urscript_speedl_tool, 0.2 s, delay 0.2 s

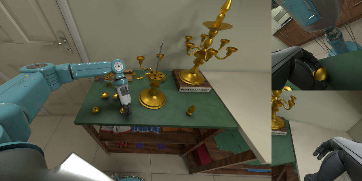R 452 194 100, -9 99 10, 76 0 65, 52, tips 15 13 124, 24 80 125, 6 80 125. L -62 459 300, -6 100 -6, -49 2 87, 36, tips 15 -21 124, 24 -72 125, 6 -72 125. Base. Camera 488, 0 72 69, 100 0 0

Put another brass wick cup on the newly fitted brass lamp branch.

speedl(in_tool([0.000, 0.000, 0.000, 0.00, 0.00, 0.00]), a=5) # right
rq_move(116) # right
set_thumb([0.000, 0.000, 0.000]) # right
set_index([0.000, 0.000, 0.000]) # right
set_middle([0.000, 0.000, 0.000]) # right
speedl(in_tool([0.005, -0.001, -0.058, 0.00, 0.00, 0.00]), a=5) # left
rq_move(199) # left
set_thumb([0.000, 0.000, 0.000]) # left
set_index([0.000, 0.000, 0.000]) # left
set_middle([0.000, 0.000, 0.000]) # left
set_base([0.000, 0.000, 0.00])
